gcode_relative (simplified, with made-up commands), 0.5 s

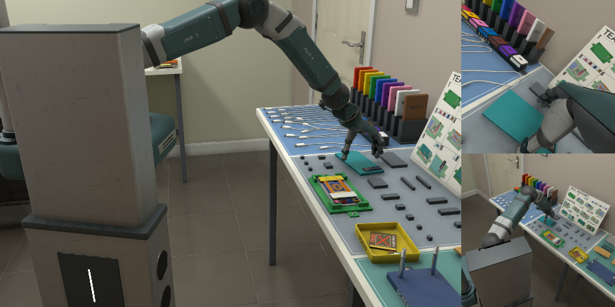R 478 -555 36, 10 5 -99, 45 -89 0, 87, tips 15 -4 125, 21 98 126, 4 98 126. Base. Camera -829 -454 573, 90 21 -38, 21 -98 -3

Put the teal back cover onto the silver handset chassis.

G91 G1 X-0.7 Y0.1 Z-17.3 A0.0 B0.0 C0.0 S86.1
M100 (thumb) -0.1 2.0 0.0
M100 (index) -0.3 -1.8 0.4
M100 (middle) 0.0 -2.7 0.0
